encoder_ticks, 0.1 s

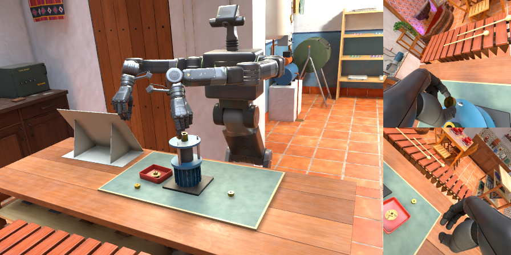R joints 99 61 -92 100 76 -63 33, 535 -302 1116, 0 0 -100, 99 16 0, 11, tips 15 34 124, 24 60 125, 6 60 125, -10 40 66, -21 39 60. L joints 95 0 -91 56 58 -95 94, 611 9 1095, -1 0 -100, -77 -63 0, 8, tips 15 -31 124, 16 -63 125, 6 -45 62, -10 -43 56, -22 -42 50. Torso joints 375. Base. Camera 1573 611 1519, -82 -47 -33, -47 88 -7
3179,2747,999,3184,2909,1330,2427,11,15,34,124,24,60,125,6,60,125,-10,40,66,-21,39,60,3125,2043,1014,2689,2703,966,3116,8,15,-31,124,16,-63,125,6,-45,62,-10,-43,56,-22,-42,50,375,0,0,2048

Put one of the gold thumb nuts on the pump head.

3177,2757,1001,3181,2911,1330,2420,11,15,34,125,24,60,125,6,59,126,-10,40,66,-21,39,59,3121,2006,1013,2636,2696,962,3127,0,17,-50,118,19,-45,118,6,-45,62,-10,-44,55,-22,-41,51,375,0,0,2048
